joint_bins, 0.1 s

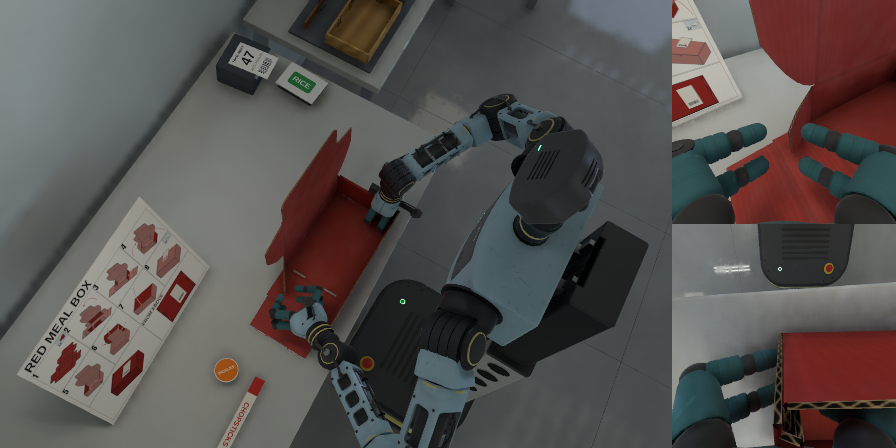R joints 28 38 -68 114 40 -89 -23, 322 -109 4, 0 1 -100, 0 100 1, 5, tips 19 -10 107, 19 11 107, -19 12 108, -19 -9 105. L joints -38 58 -11 125 -21 -13 145, 405 227 84, 80 -38 -46, -47 -88 -10, 29, tips 19 22 109, 19 -23 109, -19 -22 109, -19 22 109. Torso joints 742. Base. Camera 229 621 1594, 10 -37 -92, -85 -51 11

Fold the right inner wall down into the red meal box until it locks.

128 127 127 127 127 126 129 8 128 127 129 128 128 128 128 128 128 128 128 128 128 128 128 128 128 128 128 65 128 128 128 128 128 128 128 128 128 128 128 128 128 128 128 128
